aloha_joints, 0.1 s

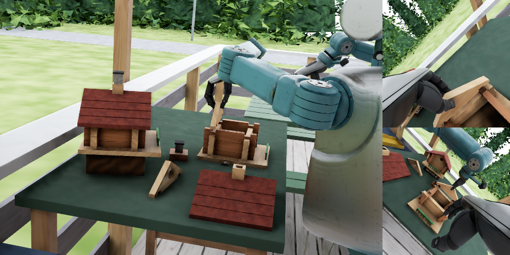R joints 113 61 -82 124 93 -67 22, 450 -170 223, 0 0 -100, 70 71 0, 61, tips 15 9 125, 21 85 126, 4 84 125. L joints 108 0 -91 58 62 -98 97, 638 43 174, -1 -2 -100, -74 -67 2, 13, tips 14 -33 125, 21 -61 125, 4 -61 126. Torso joints 252. Base. Camera -517 1024 497, 77 -58 -27, -58 -81 8
[1.888, -0.006, -1.595, 1.010, 1.081, -1.710, 1.691, 0.14, 0.014, -0.033, 0.125, 0.021, -0.061, 0.125, 0.004, -0.061, 0.126, 1.973, 1.059, -1.438, 2.170, 1.619, -1.173, 0.378, 0.63, 0.015, 0.009, 0.125, 0.021, 0.085, 0.126, 0.004, 0.084, 0.125, 0.252, 0.000, 0.000, 0.000]

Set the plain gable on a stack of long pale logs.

[1.888, -0.013, -1.598, 1.000, 1.082, -1.709, 1.672, 0.00, 0.014, -0.046, 0.121, 0.020, -0.054, 0.123, 0.004, -0.055, 0.124, 1.973, 1.060, -1.438, 2.170, 1.620, -1.172, 0.378, 0.64, 0.015, 0.009, 0.125, 0.021, 0.085, 0.126, 0.004, 0.085, 0.125, 0.252, 0.000, 0.000, 0.000]
